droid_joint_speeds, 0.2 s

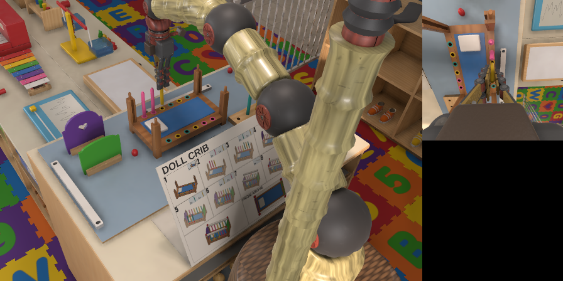R joints 5 56 10 47 0 66 -100, 839 -64 171, 1 0 -100, 100 10 1, 9. Torso joints 231. Base. Camera -199 460 1037, 58 -42 -70, -54 -84 5

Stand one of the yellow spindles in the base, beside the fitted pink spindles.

[0.00, 0.04, 0.03, 0.00, 0.00, -0.07, 0.00, 1.00, 0.000, 0.000, 0.000, 0.00]
